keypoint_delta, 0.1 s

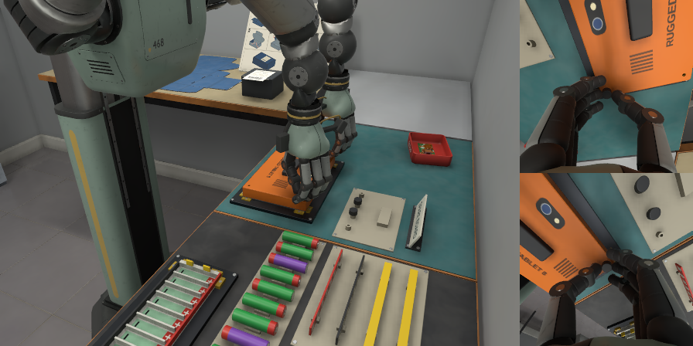R 78 414 646, 2 100 -1, 56 -2 -83, 14, tips 0 -16 145, 23 9 147, 0 16 147, -23 9 147. L 161 413 825, 1 100 -1, -72 2 69, 13, tips 0 17 145, 23 -10 147, 0 -14 147, -23 -11 147. Base. Camera 467, -1 50 86, 100 1 0

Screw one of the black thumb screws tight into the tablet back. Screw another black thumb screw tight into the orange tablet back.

R500500500503500496498500504t500499500i500497500m500499499r500496500 L500500500497501504504501498t500501500i500505500m500500499r500505500 B500500500
